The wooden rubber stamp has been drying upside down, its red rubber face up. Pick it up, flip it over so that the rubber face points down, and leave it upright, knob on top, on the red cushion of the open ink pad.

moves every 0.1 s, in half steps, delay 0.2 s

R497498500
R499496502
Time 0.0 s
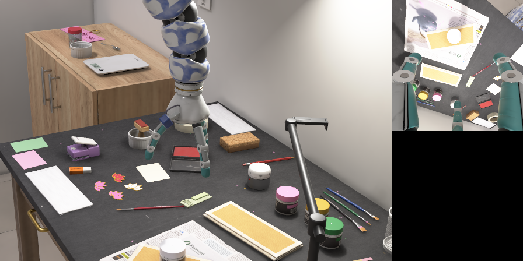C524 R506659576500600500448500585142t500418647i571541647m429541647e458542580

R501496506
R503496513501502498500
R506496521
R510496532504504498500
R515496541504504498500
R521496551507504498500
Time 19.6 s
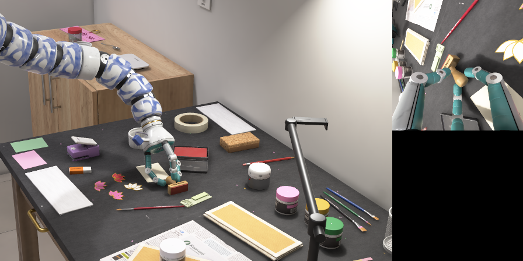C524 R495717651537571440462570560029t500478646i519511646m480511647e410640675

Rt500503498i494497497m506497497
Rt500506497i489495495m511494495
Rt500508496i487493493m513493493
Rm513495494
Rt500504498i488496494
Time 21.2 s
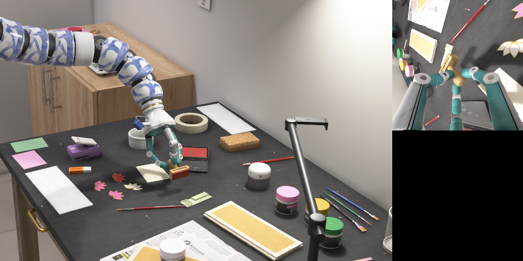C524 R495703654536577448463563568019t500485644i517507645m482507645e405633679

R529452578589522514500e565442452
R535466593590524517500e581472429
R536478604590522522500m513497494e590492409
R534494610588522528500i487497494e596506392
R532506606584520533500e600516378
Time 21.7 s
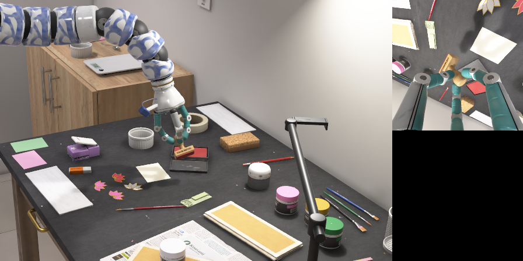C524 R501691669526596499474508596019t500485644i517507646m482507645e417618671

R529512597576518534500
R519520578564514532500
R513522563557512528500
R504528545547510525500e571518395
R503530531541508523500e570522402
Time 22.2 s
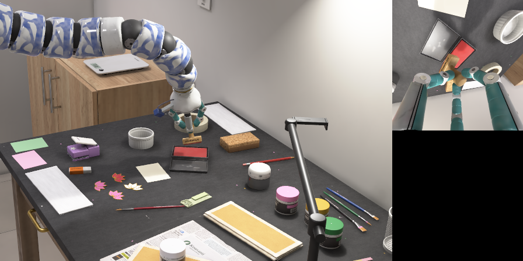C524 R507693689511590541489460591019t500485644i517507645m482508645e433619653

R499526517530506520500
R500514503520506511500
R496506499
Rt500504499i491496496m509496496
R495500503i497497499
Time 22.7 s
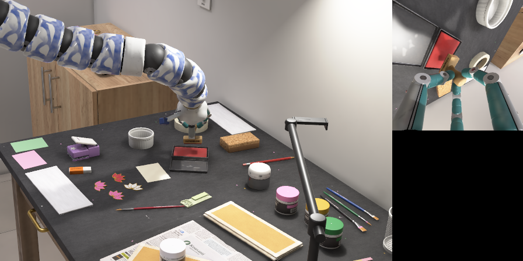C524 R508698696502578563501437578007t500487643i509506642m490506642e445622636

Rt500492504i510505506m490505506
R497498500497500500500t500492504i508504505m492505505
R497494500489500501500t500491503i509506504m491506504
R497492503480500502500t500490501i510506502m490506502
R498488509466502503500t500489501i512507501m489506501
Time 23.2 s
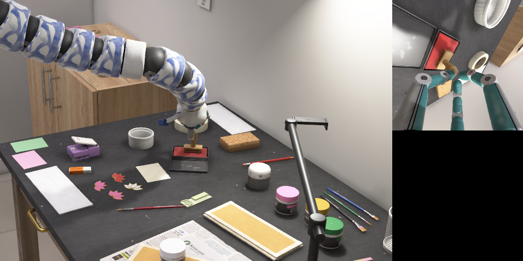C524 R508698696502577563502437577017t500482646i513507645m486508645e445622636

R500488510456502503500m492505501
R503486515446502503500t500496500
R504490517440504500500
R503494518439504502500
R503496515442504502500
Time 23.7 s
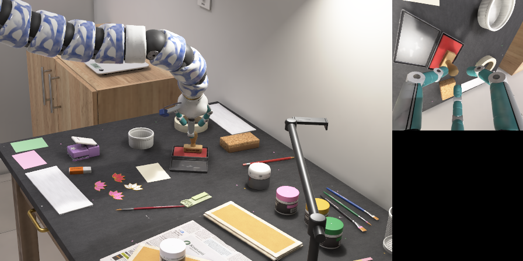C524 R508697697500591542503458591043t500470647i525515647m475515647e446616651

R501498511450502501500
R501498506462502500500
R500498503474502500500
hold
hold
